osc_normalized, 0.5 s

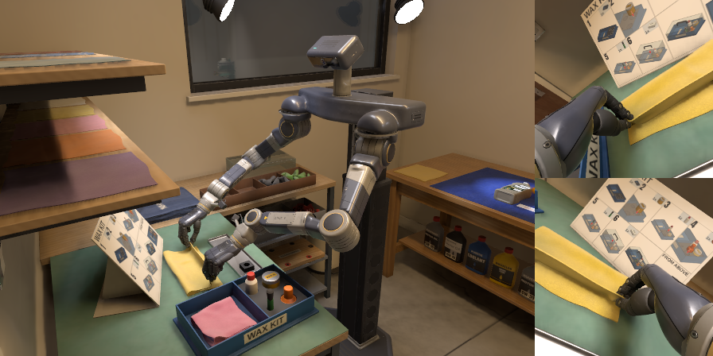R 557 -254 838, 24 13 -96, 97 0 24, 0, tips 16 39 125, 23 50 125, 6 49 126, -10 43 56, -22 42 51. L 570 -8 840, 24 -9 -97, -97 6 -25, 0, tips 13 -40 125, 25 -47 125, 7 -50 125, -10 -43 56, -22 -42 51. Base. Camera 955 988 1576, -49 -80 -35, -85 53 -3

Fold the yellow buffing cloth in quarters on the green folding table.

[-0.018, 0.004, -0.079, -0.002, -0.012, 0.001, 1.00, 0.000, 0.000, 0.000, 0.000, 0.000, 0.000, 0.000, 0.000, 0.000, 0.000, 0.000, 0.000, 0.000, 0.000, 0.000, -0.019, 0.003, -0.086, 0.000, 0.000, 0.000, 1.00, 0.000, 0.000, 0.000, 0.000, 0.000, 0.000, 0.000, 0.000, 0.000, 0.000, 0.000, 0.000, 0.000, 0.000, 0.000, 0.000, 0.000, 0.000]
